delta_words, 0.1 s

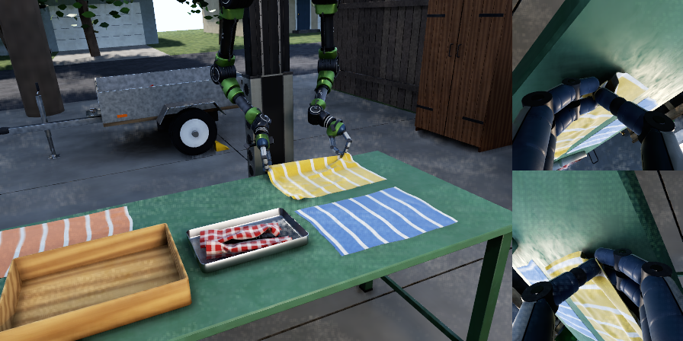R 16 627 1521, 12 81 -58, 12 56 82, 0, tips 0 -5 142, 12 6 144, -12 8 145. L 373 625 1664, 24 78 -58, 83 -47 -31, 0, tips 0 6 142, 12 -7 145, -12 -7 145. Base. Camera 673, -2 39 92, 100 5 0

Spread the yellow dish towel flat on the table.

R left 4 down 16 away 9 tipaway 0 open 1t500506497i500495499m500494497 L left 3 down 16 away 9 tipaway 0t500494497i500506497m500506498 B500500500
